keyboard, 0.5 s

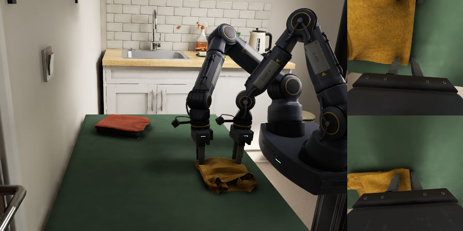R 122 533 1086, 8 99 -10, -12 11 99, 31. L 258 534 1107, -6 99 -11, -13 11 99, 31. Base. Camera 551, 1 32 95, 100 -4 0

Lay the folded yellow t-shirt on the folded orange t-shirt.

R> d1 r1 s5 x11 L> d1 s6 x12
